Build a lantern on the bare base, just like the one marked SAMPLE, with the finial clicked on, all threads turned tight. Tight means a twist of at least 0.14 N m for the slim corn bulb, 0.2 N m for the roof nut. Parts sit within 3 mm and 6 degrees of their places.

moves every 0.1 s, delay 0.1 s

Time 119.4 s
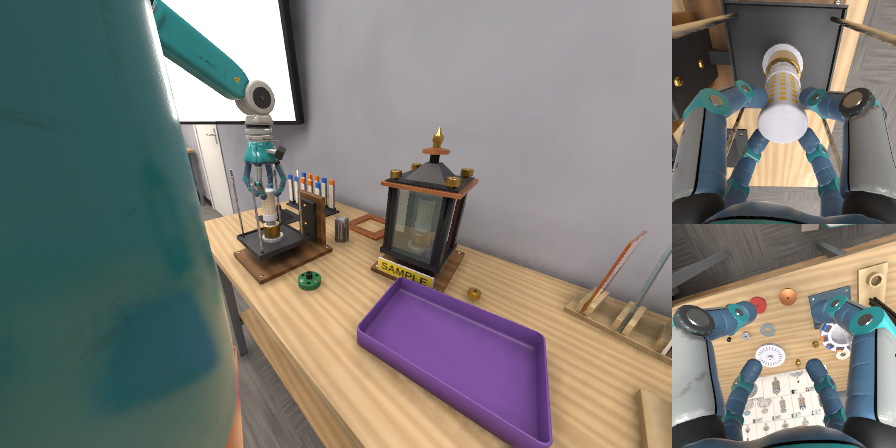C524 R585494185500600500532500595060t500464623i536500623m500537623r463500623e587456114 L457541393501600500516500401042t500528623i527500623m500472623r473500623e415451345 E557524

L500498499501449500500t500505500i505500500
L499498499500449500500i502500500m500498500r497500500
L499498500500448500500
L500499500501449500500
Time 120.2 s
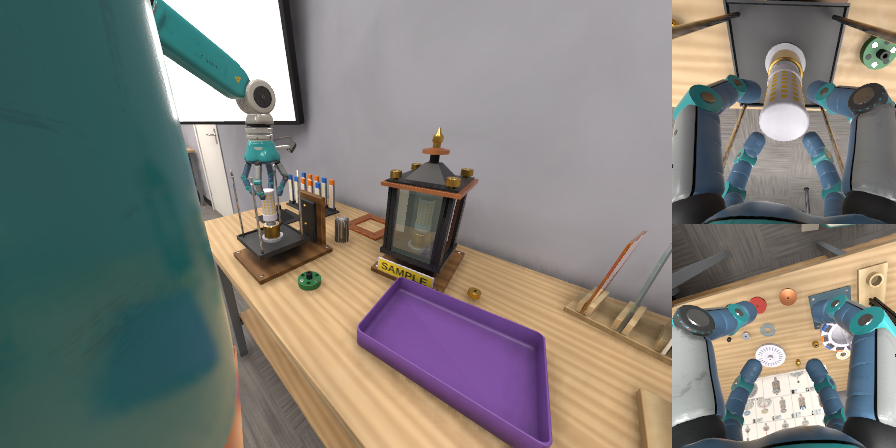C524 R585494185500600500532500595060t500464623i536500623m500537623r463500623e587456114 L457541393500600500596500526052t500533623i532500623m500467623r467500623e415451345 E557524

L499499499501449500500
L499498500501449500500
L500499500500449500500
L500499500500448500500
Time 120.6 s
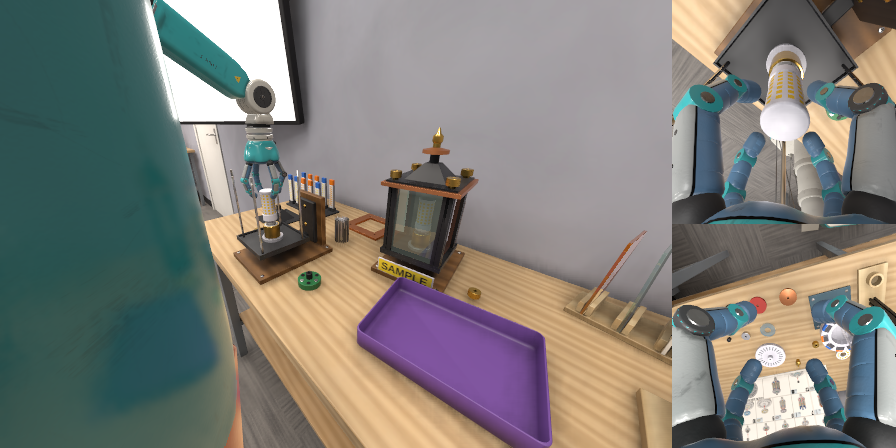C524 R585494185500600500532500595060t500464623i536500623m500537623r463500623e587456114 L457541393500600500550500587052t500533623i532500623m500467623r467500623e415451345 E557524

L500499500501448500500
L499499500501449500500
L499499499500449500500
L500498500500448500500
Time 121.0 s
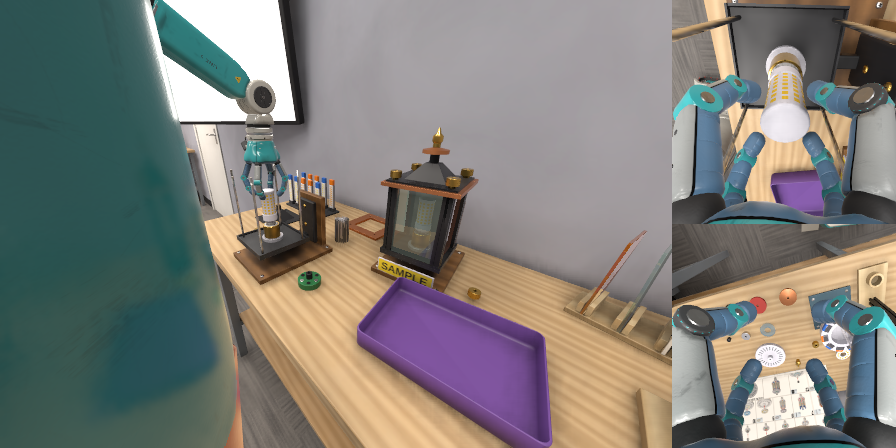C524 R585494185500600500532500595060t500464623i536500623m500537623r463500623e587456114 L457541393500600500484500599052t500533623i532500623m500467623r467500623e415451345 E557524

L500499500501448500500
L500499499501449500500t500495500i496500500m500505500r505500500
L499500499500449500500
L499500500500449500500r505500500
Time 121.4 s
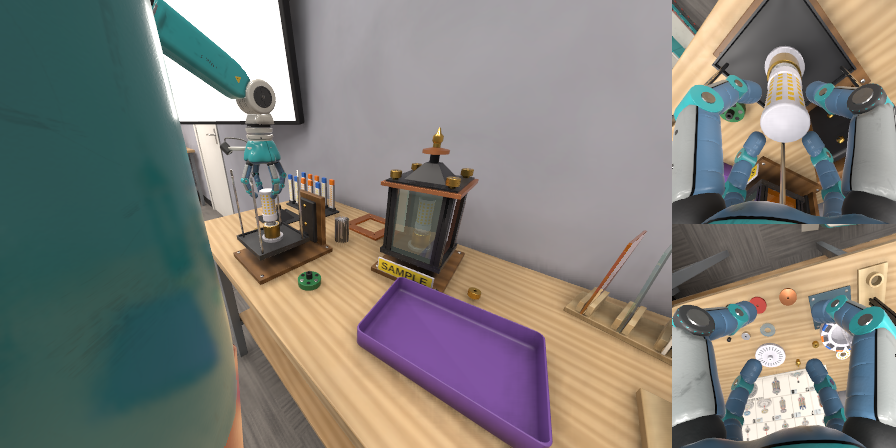C524 R585494185500600500532500595060t500464623i536500623m500537623r463500623e587456114 L457541393500600499413500549044t500528623i529500623m500471623r471500623e415451345 E557524

L500500500501449500500t500495500i496500500m500505500r505500500
L500500500501453500500i496500500m500504500r505500500
L500499500500462500500t500496500i496500500m500504500r505500500
L500499500500475500500t500496500i496500500m500505500r505500500
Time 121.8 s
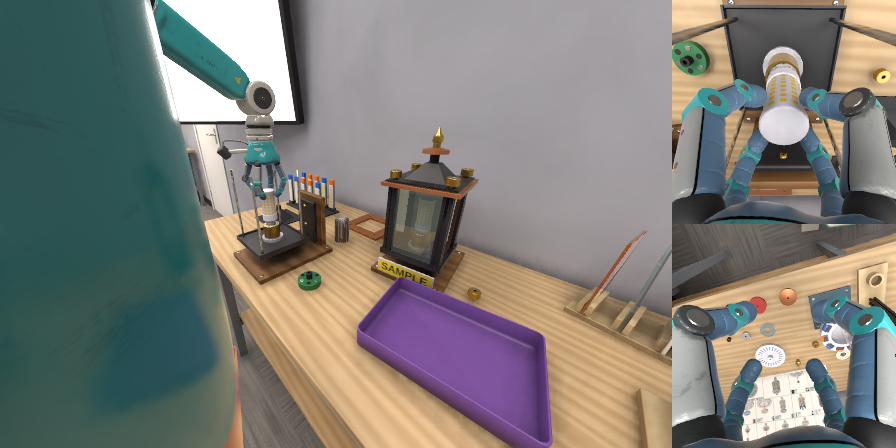C524 R585494185500600500532500595060t500464623i536500623m500537623r463500623e587456114 L457541393500600499400500492037t500525623i526500623m500475623r475500623e416451345 E557524

L499499499500489500500t500501500i496500500m500502500r500500499
L499499499t500499500i499500500r502500499
L499499499500500500500t500493497i492500497m500510496r511500496
Lt500487495i483500493m500518492r520500492
L499499500t500484492i478500489m500524488r525500488
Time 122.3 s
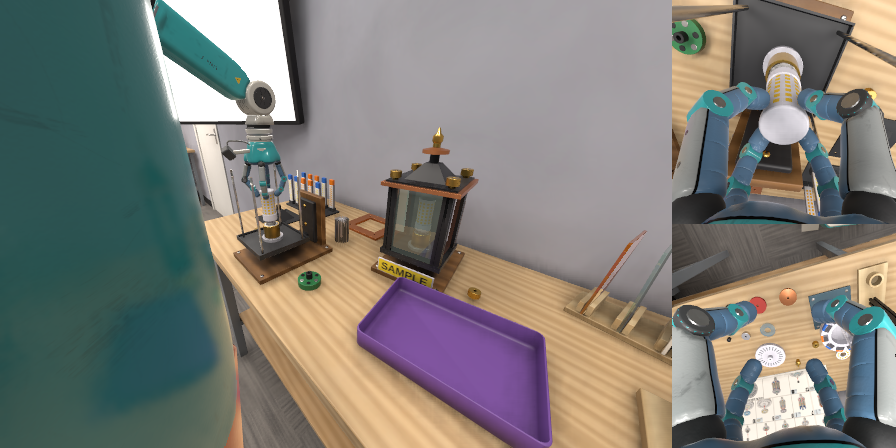C524 R585494185500600500532500595060t500464623i536500623m500537623r463500623e587456114 L457541393500600499402500482033t500523623i523500622m500476623r477500623e416451345 E557524

L500499500500507500500t500485493
L500499499500519500500
L499499499500533500500t500490496i486500494m500516493r517500493
L499499500499544500500
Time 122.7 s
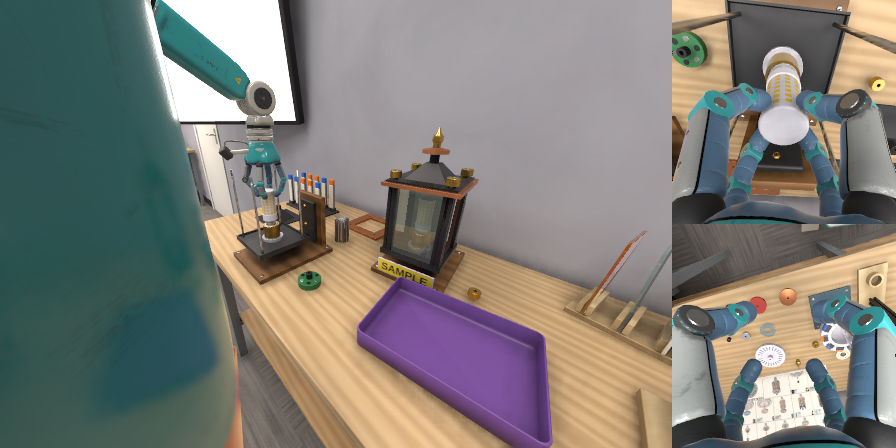C524 R585494185500600500532500595060t500464623i536500623m500537623r463500623e587456114 L457541393500600500402500519032t500522623i523500622m500476623r477500623e416451345 E557524

L500499499499549500500
L500499499499551500500
L499499499499551500500
L499499499499552500500t500488495i484500493m500518492r519500491
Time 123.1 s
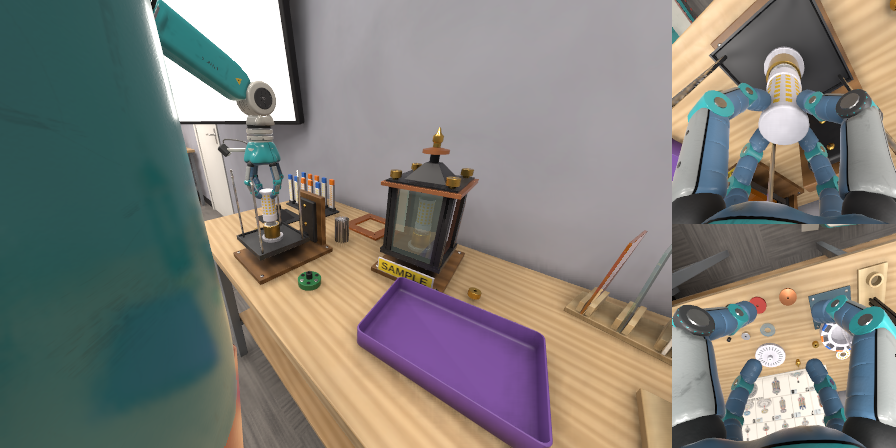C524 R585494185500600500532500595060t500464623i536500623m500537623r463500623e587456114 L457541393500600499443501582032t500522623i523500622m500477623r477500623e416451345 E557524

L500499499500552500500t500487494i482500492m500520491r522500490
L499499499500552500500t500485493i480500490m500522489r524500488
L499499499499551500500
L499499499499552501500
